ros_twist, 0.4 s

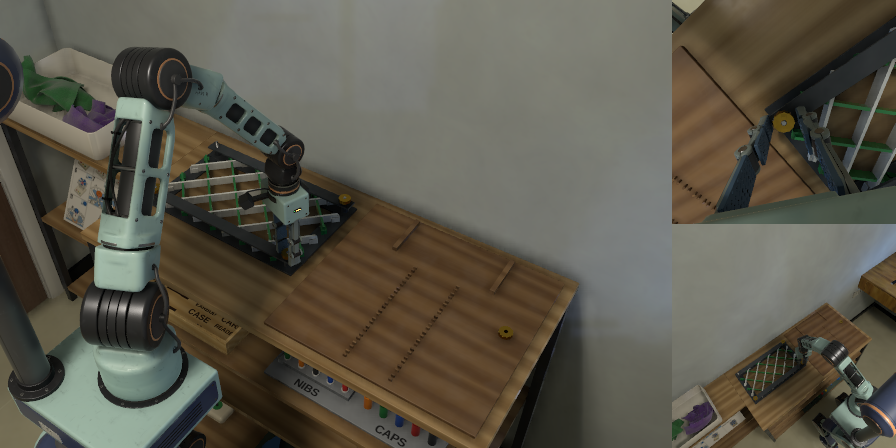R 480 38 54, 1 1 -100, 36 93 1, 38. Base. Camera -387 -668 1147, 61 41 -67, 55 -83 0

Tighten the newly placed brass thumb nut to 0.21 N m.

twist: {linear: {x: -0.001, y: -0.002, z: 0.000}, angular: {x: -0.02, y: -0.01, z: 1.95}}
gripper: {position: 0.038}
cmd_vel: {linear: {x: 0.000, y: 0.000}, angular: {z: 0.000}}
